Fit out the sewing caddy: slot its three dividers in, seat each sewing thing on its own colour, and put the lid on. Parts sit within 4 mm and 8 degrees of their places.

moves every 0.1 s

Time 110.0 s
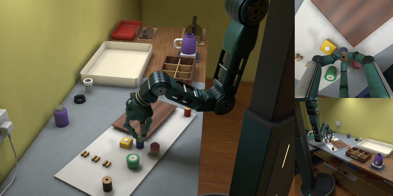C533 R492690483500600500597500476018t500483652i515509653m485509653e566661498

Rt500502499i497498498m504498498
Rt500505498i492495496m508495496
Rt500508496i488493493m512493493
Rt500509496i487492493m513492493
R500499500
R500491500
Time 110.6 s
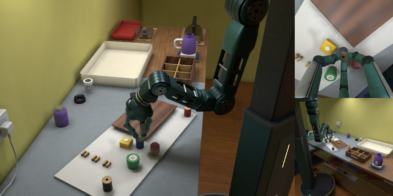C533 R492690483501600500597500476016t500484652i514508652m486508653e566661498

R498480501500501500500
R494470508500503500500
R488466518500506500500
R480472531500509500500
R476483541500512500500
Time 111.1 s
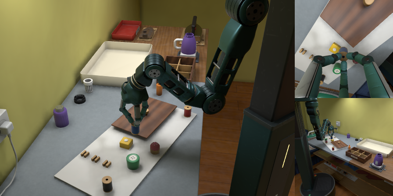C533 R487676491500600500594500467016t500484652i514508653m486508653e554659496

R476491547500514500500
R478496550500514500500
R482499551501513500500
R485500552501513500500
R489500553501513500500
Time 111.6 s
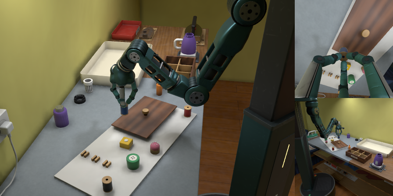C533 R476673518501600499583499444016t500484652i514508653m486508653e543655504

R491499553501513501500
R494499553501512501500
R498500554501512500500
R501500554501512500500
R504500554500512500500
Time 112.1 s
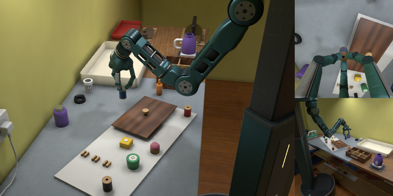C533 R473673548501600500568499426016t500484652i514508653m486508653e537650516

R507500554500512500500
R510499554501511501500
R513499553501511501500
R516500551501511500500
R518499551501511500500
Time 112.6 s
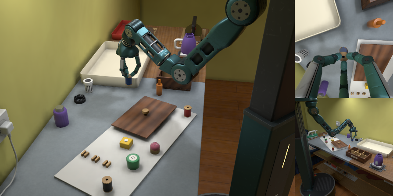C533 R479673577500600499550499413016t500484652i514508653m486508653e536646529

R520499550501511500500
R523500549501511500500
R525500548501510500500
R527500546500510500500
R529499545500510500500
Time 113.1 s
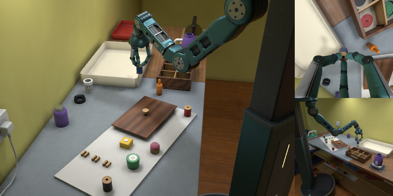C533 R492673604500600499532499405016t500484652i514508653m486508653e539640543

R532499544501510500500
R534500543501510500500
R536500541501510500500
R537499539501510500500
R539499537500510500500
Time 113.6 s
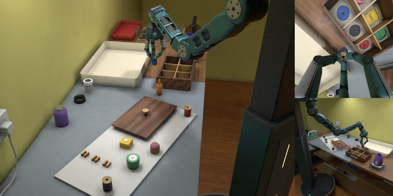C533 R510673627500600500513500401016t500484652i514508653m486508653e545634556

R540499536500509500500
R540500533501509500500
R538501528501508499500
R529502521501506499500
R519503514501504500500
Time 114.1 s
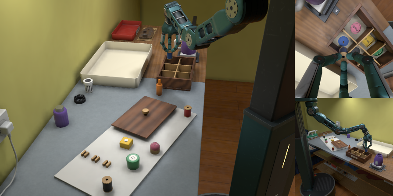C533 R529673643500600500498500400016t500484652i514508653m486508653e553627566

R509503506
R503501502500501500500
hold
hold
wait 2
R499500499
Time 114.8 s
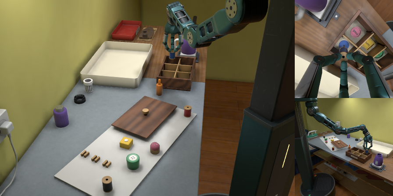C533 R533674646500600500495500400016t500484652i514508653m486508653e554627567

hold
hold
hold
R501507499500500499500
R501515499
